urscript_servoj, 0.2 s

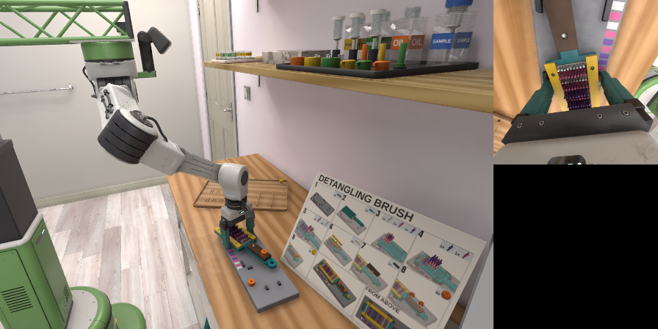R joints 89 87 -132 122 61 -57 -66, 628 -256 38, 1 0 -100, -94 -34 -1, 91. Torso joints 542. Base. Camera 412 -997 620, 30 87 -38, 94 -34 -4
servoj([1.5519, 1.5098, -2.3112, 2.1307, 1.0618, -0.9970, -1.1589])
rq_move(9)
set_torso([0.542])
set_base([0.000, 0.000, 0.0000])

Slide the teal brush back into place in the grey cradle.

rq_move(61)
